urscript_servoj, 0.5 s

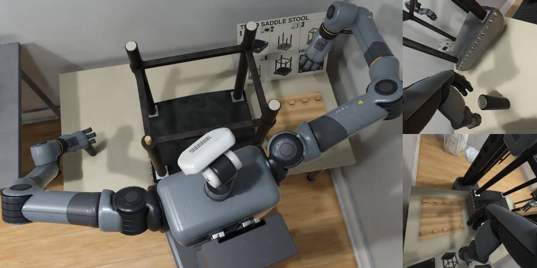R joints 102 110 -125 80 -56 83 32, 416 -549 372, 27 -25 -93, -52 78 -36, 53, tips 17 12 123, 27 81 124, 6 81 124, -16 82 121. L joints 62 82 -118 87 14 32 11, 513 376 140, 41 2 -91, -4 100 0, 53, tips 17 -12 123, 27 -81 125, 6 -81 125, -16 -81 121. Torso joints 538. Base. Camera -111 105 1550, 32 -12 -94, -37 -93 0
servoj([1.7869, 1.9139, -2.1792, 1.4025, -0.9724, 1.4479, 0.5642]) # right
rq_move(116) # right
set_thumb([0.017, 0.012, 0.123]) # right
set_index([0.027, 0.081, 0.124]) # right
set_middle([0.006, 0.081, 0.124]) # right
set_ring([-0.016, 0.082, 0.121]) # right
servoj([1.0823, 1.4369, -2.0605, 1.5243, 0.2516, 0.5559, 0.1875]) # left
rq_move(114) # left
set_thumb([0.017, -0.012, 0.123]) # left
set_index([0.027, -0.081, 0.125]) # left
set_middle([0.006, -0.081, 0.125]) # left
set_ring([-0.016, -0.081, 0.121]) # left
set_torso([0.538])
set_base([0.000, 0.000, 0.0000])

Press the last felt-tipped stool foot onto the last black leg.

rq_move(115) # right
set_index([0.026, 0.081, 0.124]) # right
servoj([1.0231, 1.4004, -2.0302, 1.4893, 0.2880, 0.5537, 0.1399]) # left
set_middle([0.006, -0.081, 0.124]) # left
set_base([0.000, 0.000, 0.0004])
